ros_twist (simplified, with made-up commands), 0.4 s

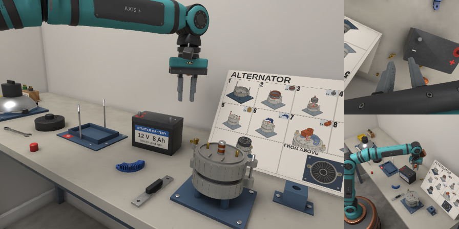R 732 -163 178, -2 -3 -100, -78 63 -1, 26. Base. Camera 214 -583 318, 71 65 -29, 69 -72 5

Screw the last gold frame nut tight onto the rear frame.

twist: {linear: {x: 0.125, y: 0.064, z: -0.098}, angular: {x: -0.30, y: 0.03, z: 1.89}}
gripper: {position: 0.026}
cmd_vel: {linear: {x: 0.000, y: 0.000}, angular: {z: 0.000}}
